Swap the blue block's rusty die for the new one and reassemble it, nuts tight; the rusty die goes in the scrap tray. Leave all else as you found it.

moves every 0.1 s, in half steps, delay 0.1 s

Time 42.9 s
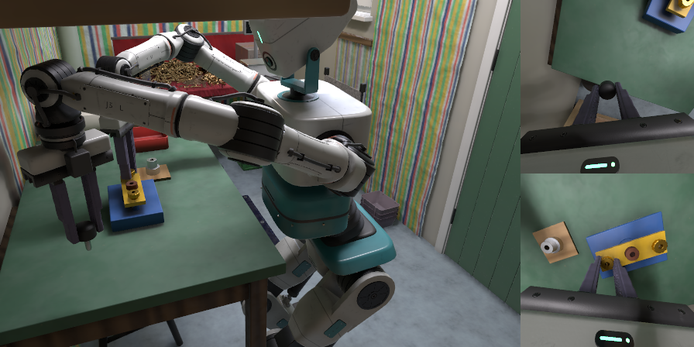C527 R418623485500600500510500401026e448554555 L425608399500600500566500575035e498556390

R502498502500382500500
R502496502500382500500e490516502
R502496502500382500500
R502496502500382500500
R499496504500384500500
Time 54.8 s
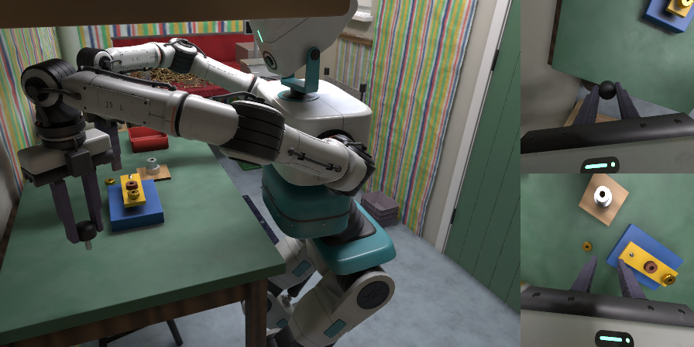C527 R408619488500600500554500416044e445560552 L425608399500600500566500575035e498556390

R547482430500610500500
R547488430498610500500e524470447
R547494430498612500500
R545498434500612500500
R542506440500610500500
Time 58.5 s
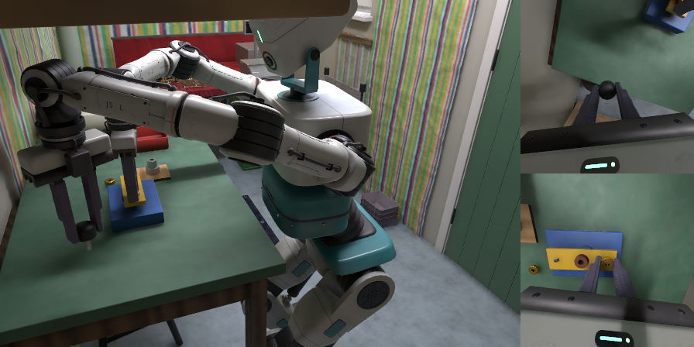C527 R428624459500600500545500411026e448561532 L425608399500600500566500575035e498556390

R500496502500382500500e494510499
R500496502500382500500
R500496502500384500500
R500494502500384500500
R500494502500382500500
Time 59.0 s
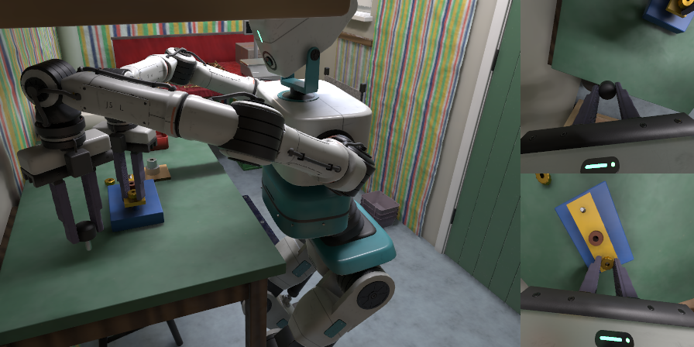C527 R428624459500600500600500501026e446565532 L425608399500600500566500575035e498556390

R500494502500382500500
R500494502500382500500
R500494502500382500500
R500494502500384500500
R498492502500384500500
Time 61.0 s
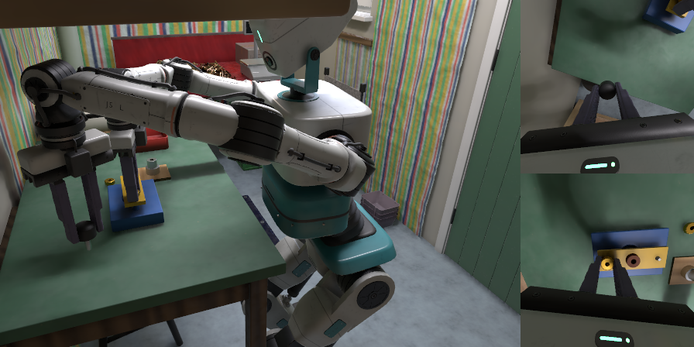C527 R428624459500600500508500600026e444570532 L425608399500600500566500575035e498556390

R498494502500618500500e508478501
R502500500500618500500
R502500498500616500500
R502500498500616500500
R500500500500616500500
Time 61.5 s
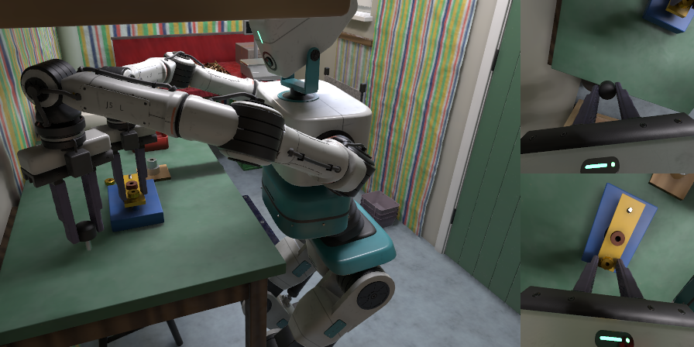C527 R428623460500600500593500536038e445566532 L425608399500600500566500575035e498556390

R500502500500616500500
R500502500500616500500
R500500500500616500500
R500500500500616500500
R500500500500616500500e510478500
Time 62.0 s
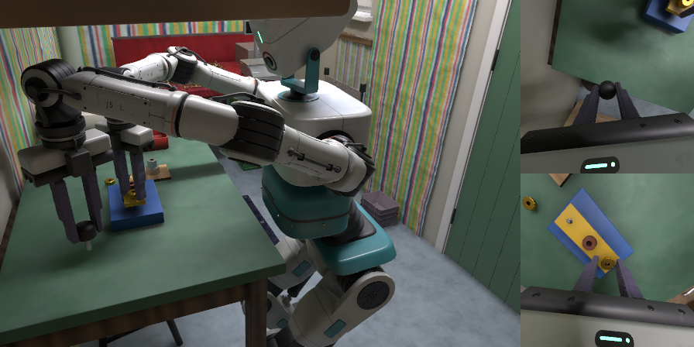C527 R428624460500600500574500433038e447563532 L425608399500600500566500575035e498556390

R500500500500616500500
R502500500500616500500
R500500500500616500500
R500500500500616500500
R500500500500616500500
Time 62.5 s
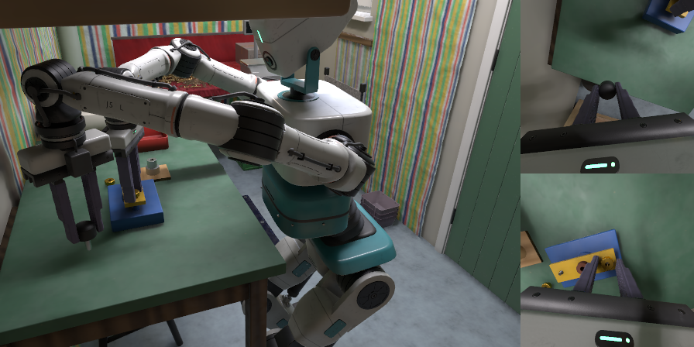C527 R428624460500600500473500404038e450557531 L425608399500600500566500575035e498556390

R500502500500616500500
R500500500500616500500
R502500500500614500500e519474493
R502500500500606500500
R500500500500568500500
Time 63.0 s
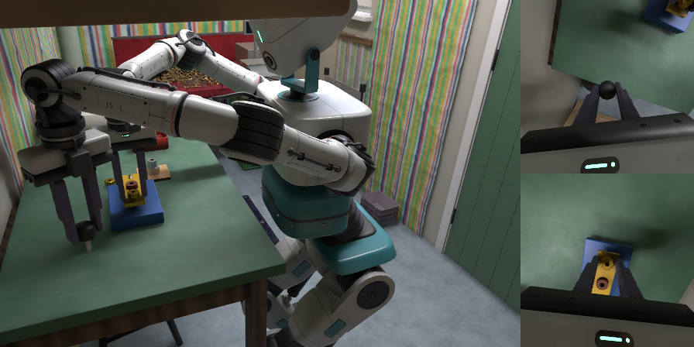C527 R428624460500600500402500478038e454551530 L425608399500600500566500575035e498556390

hold
hold
hold
R500500502500494500477
R500500502500482500500
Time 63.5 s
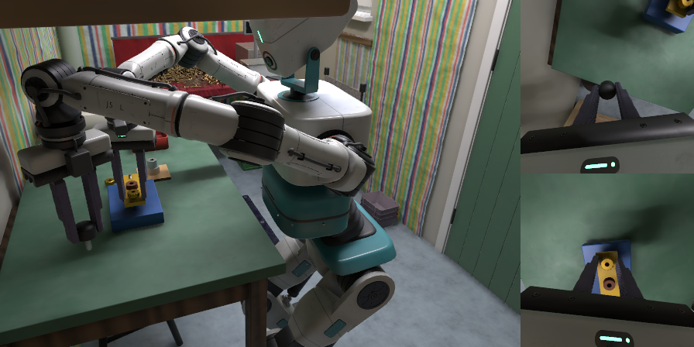C527 R428624460500600500401500487038e454551530 L425608399500600500566500575035e498556390

R500498500500442500500
R500498498500402500500
R500500500500386500500
R500500500500384500500
R500500500500384500500
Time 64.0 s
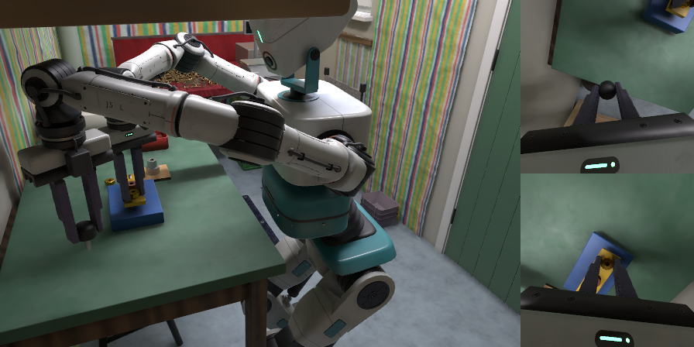C527 R428624460500600500445500417026e451556531 L425608399500600500566500575035e498556390

R500498500500382500500
R500498500500382500500
R500498502500382500500
R500498502500382500500
R500498502500382500500e493510503
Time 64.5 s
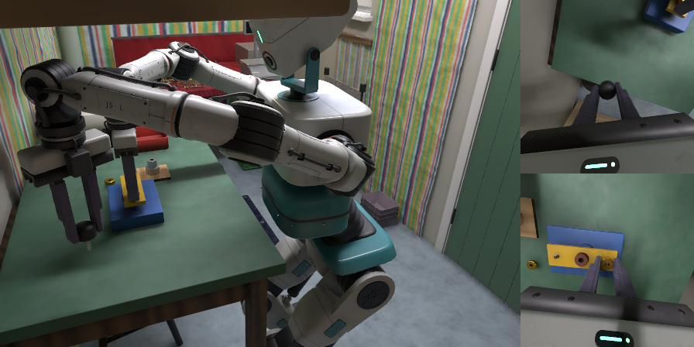C527 R428624459500600500551500414026e447561532 L425608399500600500566500575035e498556390

R500498502500384500500
R500496502500384500500
R500496502500382500500
R500496502500382500500
R500496502500382500500
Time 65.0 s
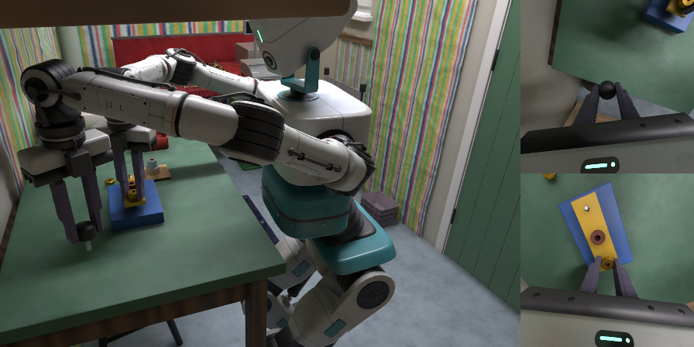C527 R428624459500600500600500508026e445565532 L425608399500600500566500575035e498556390

R500496502500382500500
R500496502500384500500
R500494502500384500500
R500494502500382500500
R500494502500382500500
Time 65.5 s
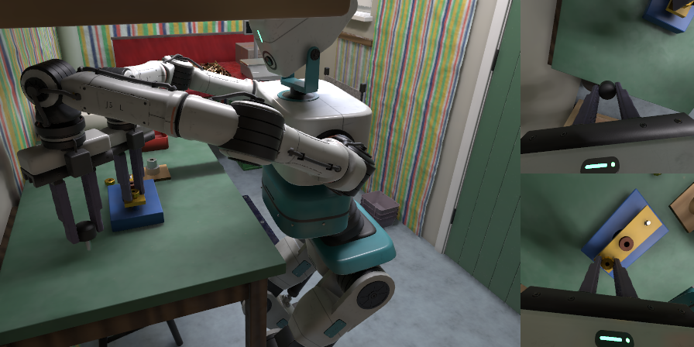C527 R428624459500600500536500593026e444570532 L425608399500600500566500575035e498556390

R500494502500382500500e500502498
R500494502500382500500
R498494502500382500500
R498494502500392500500
R500494502500432500500
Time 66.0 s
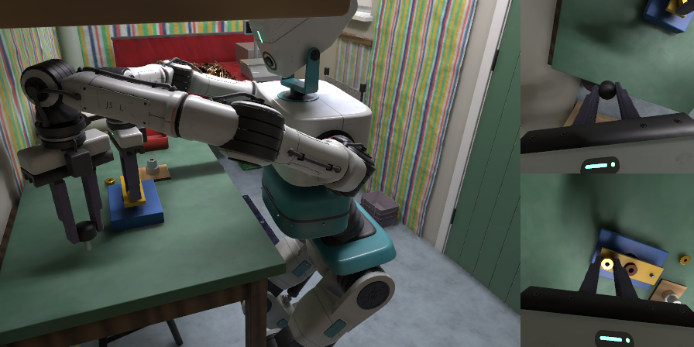C527 R428624460500600500434500575026e443572531 L425608399500600500566500575035e498556390

hold
hold
hold
R500494500500506500512
R500494500500520500500
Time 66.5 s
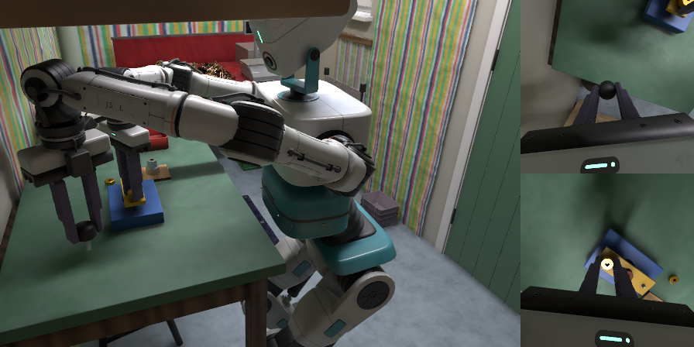C527 R428624460500600500427500568026e443572531 L425608399500600500566500575035e498556390

R500494500500558502500
R500496500500598500500
R500502500500614500500
R500502500500616500500
R502500500500618500500
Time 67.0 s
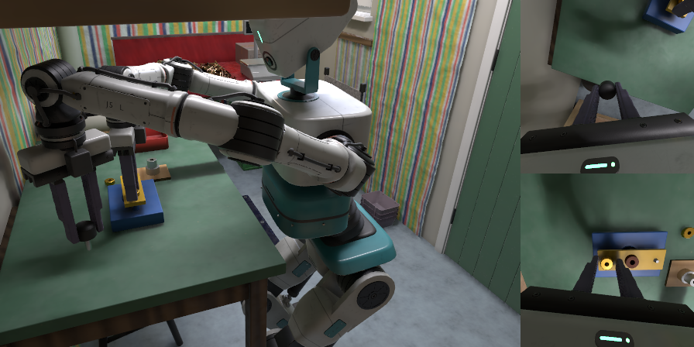C527 R428623460500600500503500600038e444570531 L425608399500600500566500575035e498556390

R500500500500618500500e506484503
R500500500500618500500
R500500500500618500500
R502502500498616500500
R502500500498616500500
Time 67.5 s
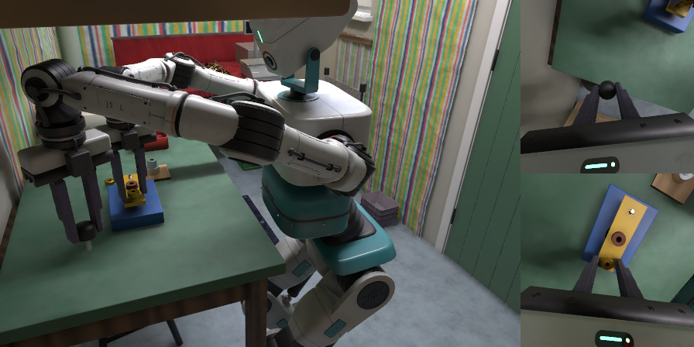C527 R428623460500600500591500540038e445567532 L425608399500600500566500575035e498556390

R500500500500618500500
R500500500500618500500
R500500500500618500500e508480499
R500500500500618500500
R500500498500618500500
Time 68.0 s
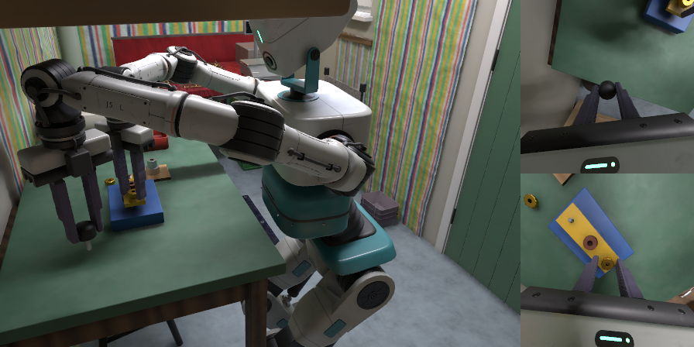C527 R428623460500600500576500435038e447562532 L425608399500600500566500575035e498556390

R500500500500616500500
R500500500500616500500
R500500502500618500500
R500500500500618500500e515476496
R500500500500618500500
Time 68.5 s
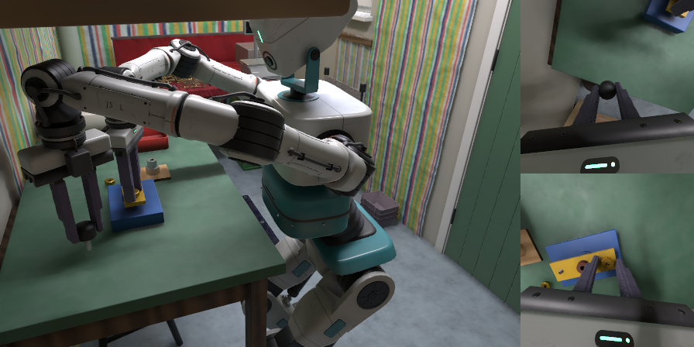C527 R428624460500600500475500403038e450557532 L425608399500600500566500575035e498556390

R500500500500618500500
R500502500500616500500
R500502500500616500500
R502500500500610500500
R500498500500568500500
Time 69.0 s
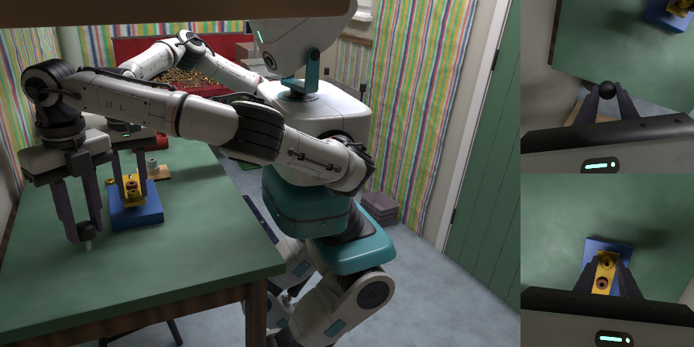C527 R428624460500600500402500478038e454552530 L425608399500600500566500575035e498556390

hold
R500500500500504500500
hold
hold
R500500500500492500477
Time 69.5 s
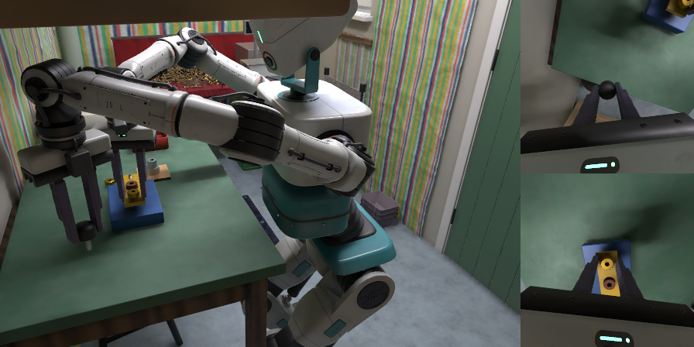C527 R428624460500600500401500489038e454552530 L425608399500600500566500575035e498556390

R500500500500480500500
R500500502500442500500
R500500502500404500500
R500500502500386500500
R500498502500382500500
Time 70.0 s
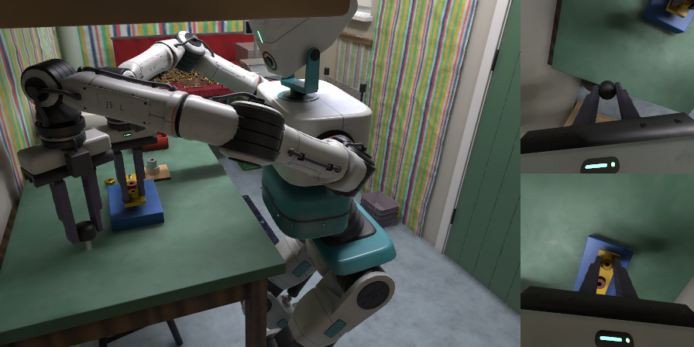C527 R428624459500600500428500431026e451555531 L425608399500600500566500575035e498556390

R500498502500382500500
R500498502500382500500
R500498502500384500500e492512501
R500498502500384500500
R500496502500382500500
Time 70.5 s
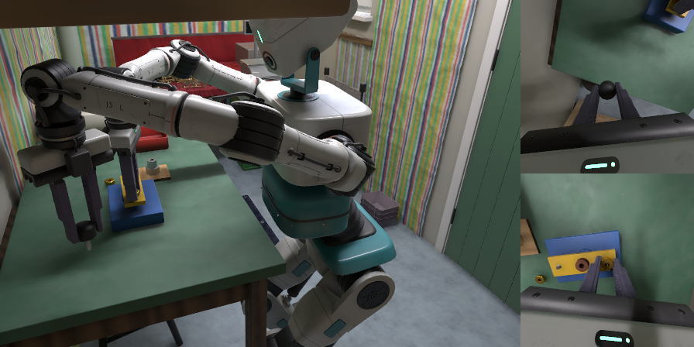C527 R428624459500600500530500405026e448560532 L425608399500600500566500575035e498556390

R500496502500382500500
R500496502500382500500
R500496502500382500500
R500496502500384500500
R500496502500384500500
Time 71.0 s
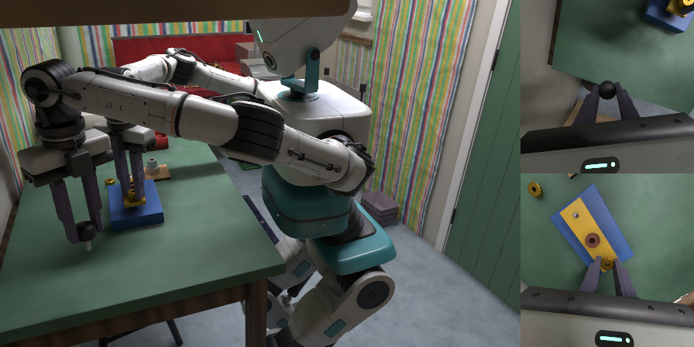C527 R428624460500600500599500486026e446565532 L425608399500600500566500575035e498556390

R500496502500382500500
R500494502500382500500
R500494502500382500500e498506500
R500494502500382500500
R500494502500382500500
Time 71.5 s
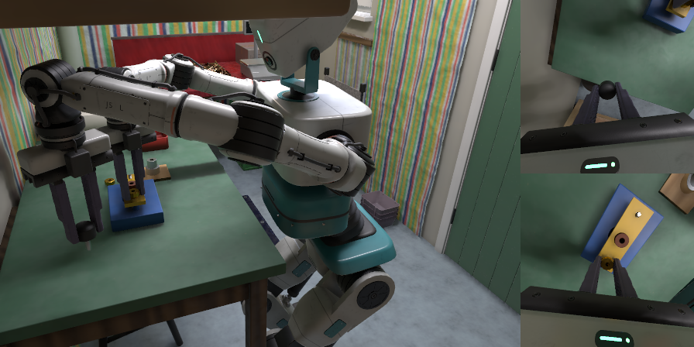C527 R428624460500600500556500583026e444569532 L425608399500600500566500575035e498556390

R500494502500384500500
R500494502500384500500
R500492502500382500500
R500492502500382500500
R500492502500390500500
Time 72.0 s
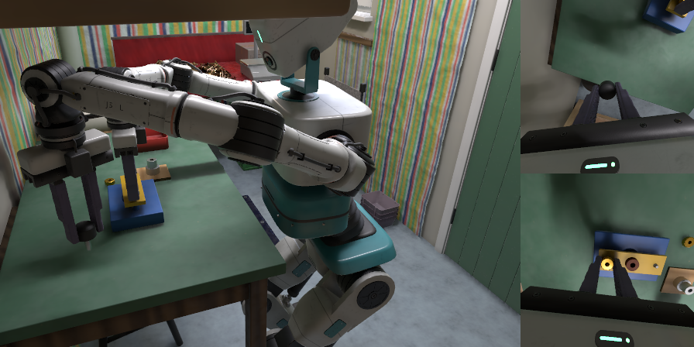C527 R428624460500600500450500586026e443572531 L425608399500600500566500575035e498556390

R500492502500432500500
R500492502500476500500
hold
hold
R500492502500508500512
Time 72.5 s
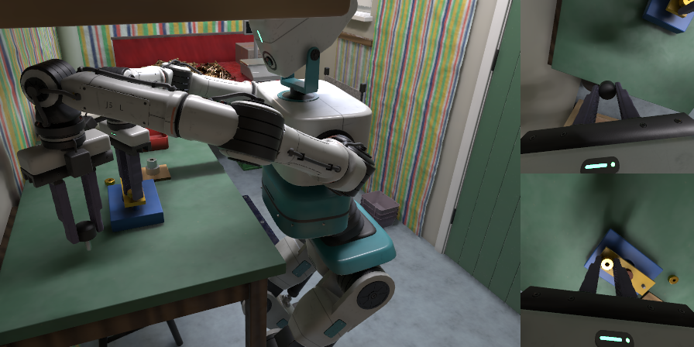C527 R428624460500600500426500567026e443573531 L425608399500600500566500575035e498556390

R500492502500520500500
R500492502500558500500
R500492502500598500500e506482503
R500492502500618500500
R502500498500620500500
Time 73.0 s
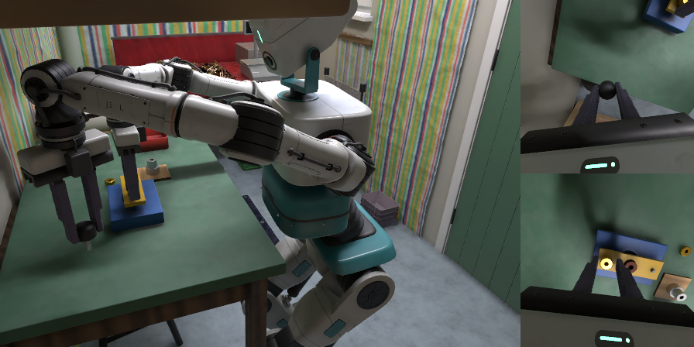C527 R428622460500600500481500598038e444570532 L425608399500600500566500575035e498556390

R500502498500618500500
R500502498500616500500
R502500500500616500500
R502500500500618500500
R500500500500618500500
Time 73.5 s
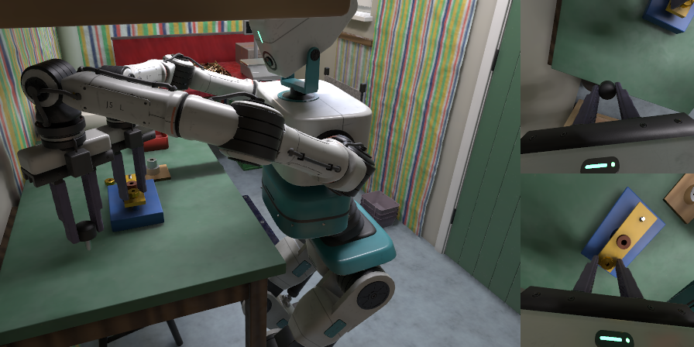C527 R428623460500600500580500560038e445568532 L425608399500600500566500575035e498556390

R500502500500618500500e506484501
R500500500498618500500
R500500500500616500500
R500500500500616500500
R500500500500618502500
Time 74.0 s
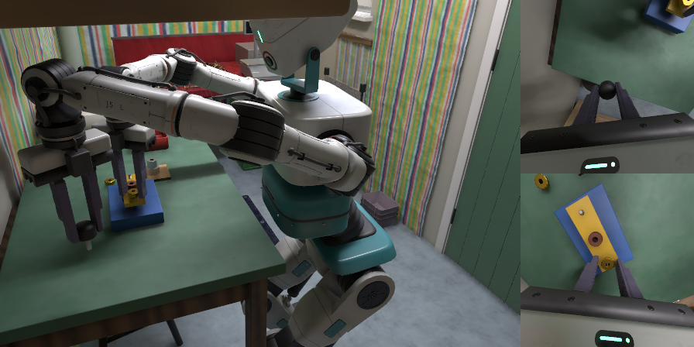C527 R428623460500600500589500454038e446564532 L425608399500600500566500575035e498556390

R500500500500618500500e510478502
R500500500500618500500
R500500500500618500500
R502500500500616500500
R500500500500616500500
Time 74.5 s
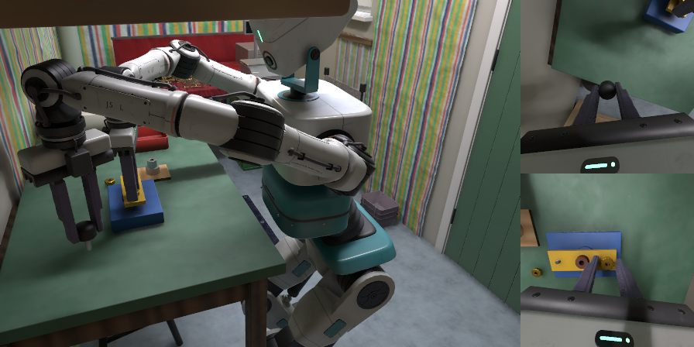C527 R428623460500600500497500400038e449558532 L425608399500600500566500575035e498556390

R500500500500618500500
R500500500500618500500
R500500500500618500500
R500502500500618500500
R500502500500608500500e519478493
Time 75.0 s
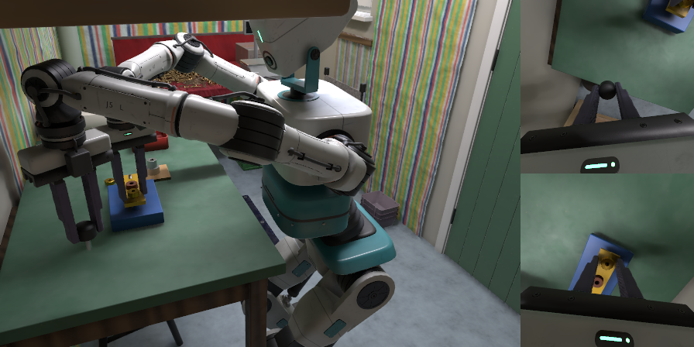C527 R428624459500600500409500460038e452554531 L425608399500600500566500575035e498556390

R500500502500568500500
hold
hold
hold
R502500500500494500477
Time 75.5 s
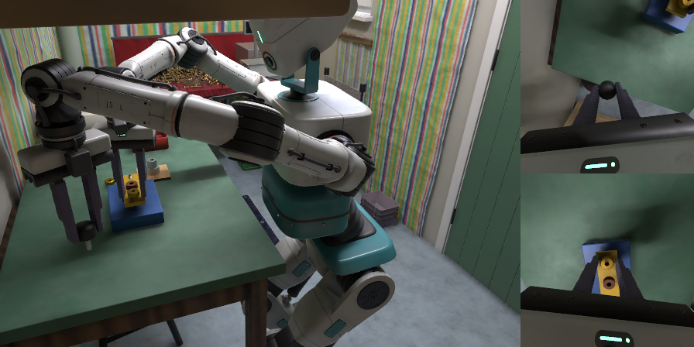C527 R428624460500600500401500488038e454552530 L425608399500600500566500575035e498556390

R500500500500482500500
R500500500500442500500
R500498500500402500500
R500498500500386500500
R500498500500384500500
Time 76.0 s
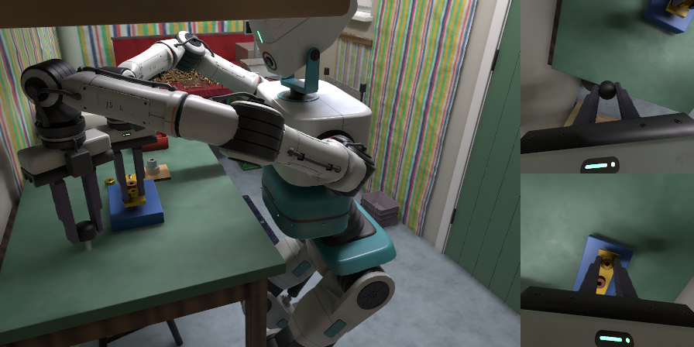C527 R428624460500600500428500431027e451555531 L425608399500600500566500575035e498556390

R500498500500382500500
R500498500500382500500
R500496500500382500500
R500496500500382500500
R502496502500384500500
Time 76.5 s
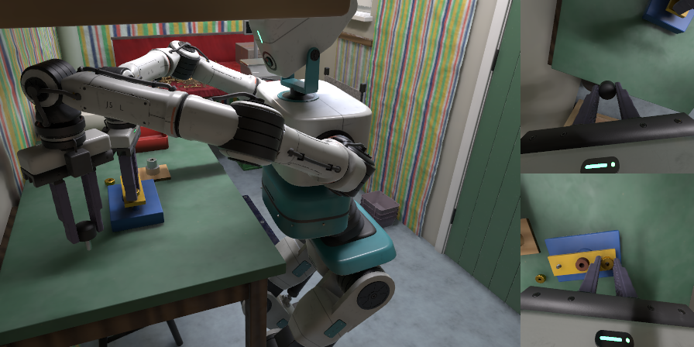C527 R428624459500600500531500405027e448561532 L425608399500600500566500575035e498556390

R502496502500384500500
R500496502500382500500e496508499
R500496502500382500500
R500496502500382500500
R500494502500382500500
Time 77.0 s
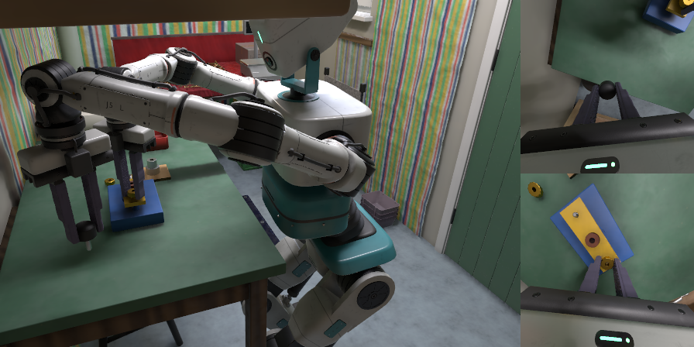C527 R428624459500600500599500486027e446565532 L425608399500600500566500575035e498556390

R500494502500382500500
R500494502500384500500
R500494502500384500500
R500494502500382500500
R498494502500382500500
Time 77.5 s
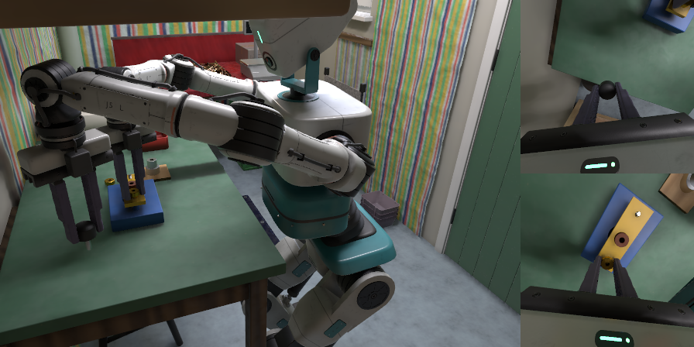C527 R428623459500600500556500583027e444569532 L425608399500600500566500575035e498556390

R498492502500382500500
R498492502500382500500
R498492502500382502500
R498492502500384502500e500498500
R498492500500392500500
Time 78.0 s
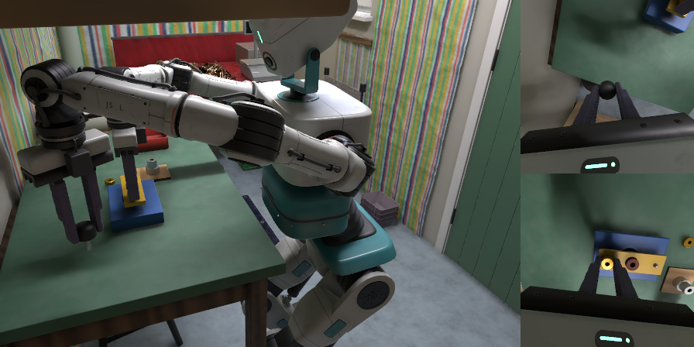C527 R428623460500600500450500586027e443572531 L425608399500600500566500575035e498556390

R498492500500432500500
hold
R498492500498496502500
hold
hold
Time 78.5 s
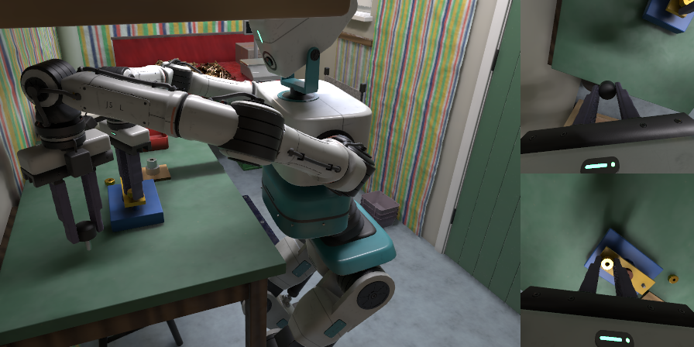C527 R428623460500600500425500567027e443572531 L425608399500600500566500575035e498556390

R498492500500508500511
R498492500500520500500
R498492500500560502500
R502496500500598502500
R502502500500614500500
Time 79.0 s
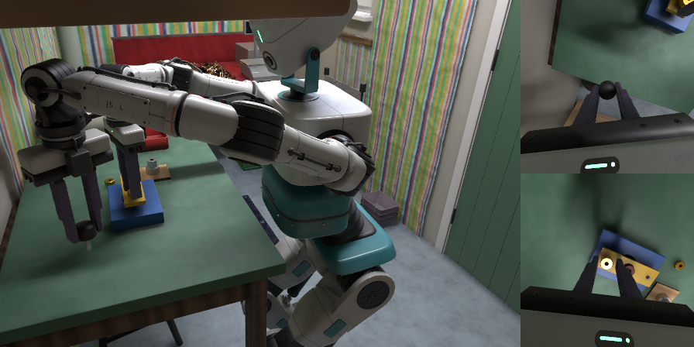C527 R428622460500600500460500592038e444571531 L425608399500600500566500575035e498556390

R500502500500618500500
R500500500500618500500
R502500498500616500500
R502500500498616500500e503484505
R500502500498618500500
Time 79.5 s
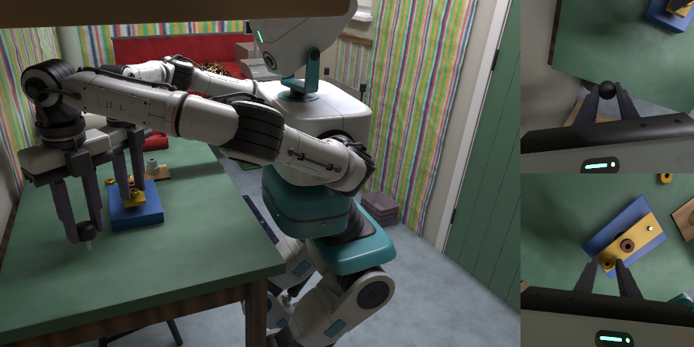C527 R428623460500600500565500576038e445568532 L425608399500600500566500575035e498556390

R500500500500618500500
R500500500500618500500
R500500500500618500500
R500500500500618500500
R500500500500616500500
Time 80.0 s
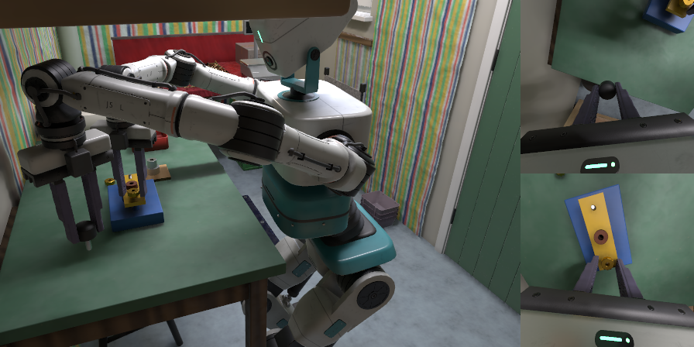C527 R428623460500600500597500474038e446565532 L425608399500600500566500575035e498556390

R500500500500616500500e510480502
R500502500500618500500
R500500500500618502500
R502500500500618500500
R500500500500618500500
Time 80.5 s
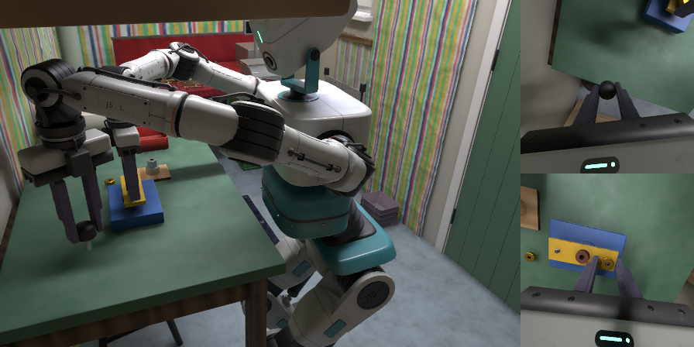C527 R428623460500600500519500402038e448560532 L425608399500600500566500575035e498556390

R500500500500618500500
R500500500500616500500
R500500500500616500500
R500500500500618500500e515476494
R500500500500618500500
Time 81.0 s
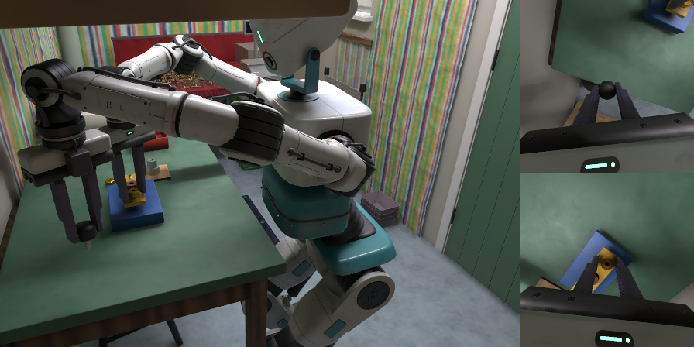C527 R428623460500600500420500440038e452555531 L425608399500600500566500575035e498556390

R500500500500608500500
R500500502500568500500
R500500500500524500500
hold
hold
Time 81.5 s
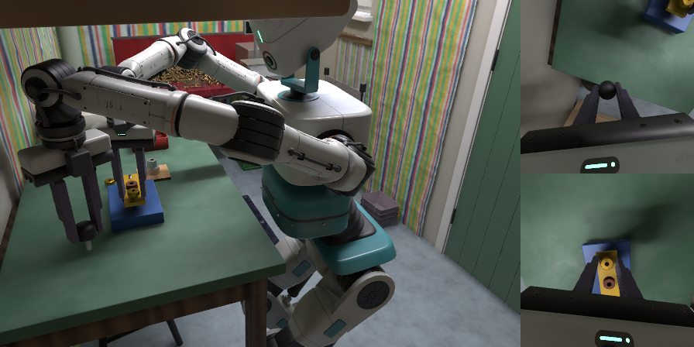C527 R428623460500600500401500489038e454552530 L425608399500600500566500575035e498556390

R500500502500494500478
R500500502500480500500
R500500500500442500500
R500498500500404500500
R500498500500386500500
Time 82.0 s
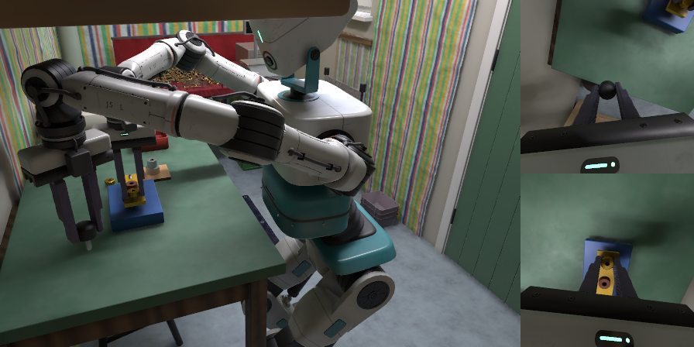C527 R428623460500600500414500449026e452554531 L425608399500600500566500575035e498556390

R500498500500382500500
R500498500500382500500
R502498500500382500500
R502498500500382500500
R502496500500382500500
